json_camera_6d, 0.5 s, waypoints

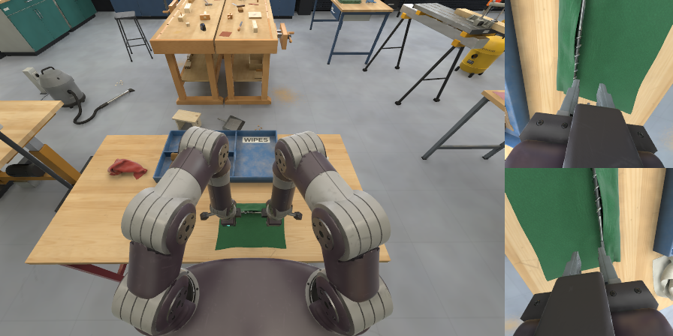R 73 212 854, -8 39 92, -1 -92 39, 35. L -83 212 853, 8 40 91, 1 92 -40, 35. Base. Head 0 52. Camera 1676, 0 -61 -79
{"right": {"position": [0.073, 0.212, 0.854], "rotation": [-0.996, -0.025, -0.081, -0.009, -0.921, 0.390], "gripper": 0.035}, "left": {"position": [-0.083, 0.212, 0.853], "rotation": [0.997, -0.036, -0.066, 0.006, 0.916, -0.401], "gripper": 0.035}, "base": [0.000, 0.000, 0.000], "head": [0.000, 0.909]}

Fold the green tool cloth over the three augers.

{"right": {"position": [0.073, 0.232, 0.839], "rotation": [-1.000, 0.005, -0.006, -0.008, -0.795, 0.607], "gripper": 0.035}, "left": {"position": [-0.082, 0.233, 0.838], "rotation": [1.000, -0.005, 0.005, 0.008, 0.788, -0.616], "gripper": 0.035}, "base": [0.000, 0.000, 0.000], "head": [0.000, 0.909]}
